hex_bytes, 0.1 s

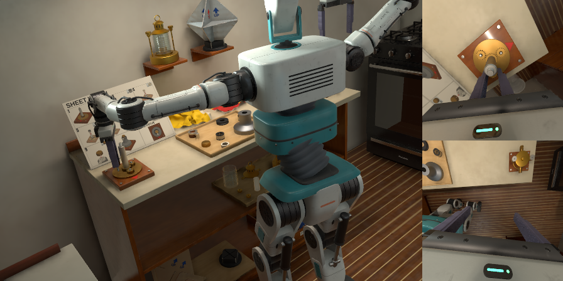R 472 431 1769, 0 100 0, 91 0 41, 128. L -473 730 1415, -1 100 0, 14 0 -99, 28. Base. Camera 1648, -6 44 90, 99 13 0

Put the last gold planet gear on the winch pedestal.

800800800800800800000803803843800800800FFF800800800
